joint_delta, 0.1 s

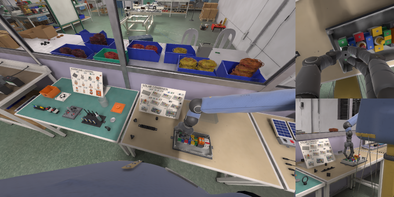R joints 83 39 -120 127 -65 -25 -74, 483 -177 90, 0 0 -100, -37 -93 0, 14, tips 0 -20 176, 15 17 177, -15 17 178. Torso joints 844. Base. Camera 131 13 906, 62 16 -77, 24 -97 0

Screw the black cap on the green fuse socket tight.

R491505513500491499727486t500510496i500493498m500491497 T499 B500500500
